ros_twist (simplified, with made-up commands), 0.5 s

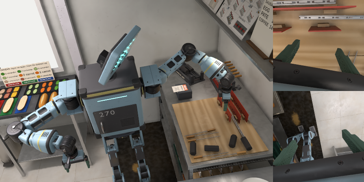R 301 -269 133, 0 0 -100, 0 -100 0, 110. L 21 731 131, -1 -1 -100, 95 -30 0, 88. Base. Camera 1261 70 1337, -79 5 -61, 15 98 -12

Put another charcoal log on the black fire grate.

right_twist: {linear: {x: 0.000, y: 0.000, z: 0.000}, angular: {x: 0.00, y: 0.00, z: 0.00}}
right_gripper: {position: 0.110}
left_twist: {linear: {x: 0.001, y: 0.000, z: -0.001}, angular: {x: 0.00, y: 0.00, z: 0.00}}
left_gripper: {position: 0.088}
cmd_vel: {linear: {x: 0.014, y: -0.005}, angular: {z: -0.040}}
